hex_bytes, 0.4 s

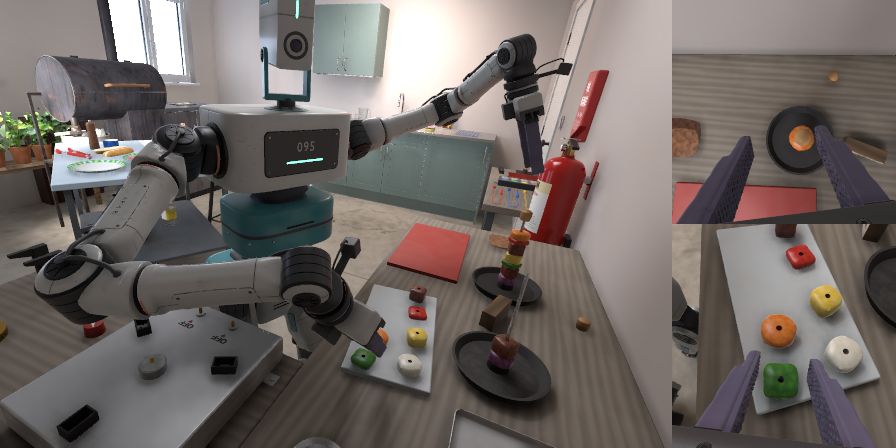R 82 430 491, 40 79 47, 76 0 -65, 49. L 484 156 811, 36 93 -10, -27 0 -96, 65. Base. Camera 490, 3 39 92, 100 -6 0

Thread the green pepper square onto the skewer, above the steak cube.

73A7FF8FD8008008009D38008008008008008007EC800800800
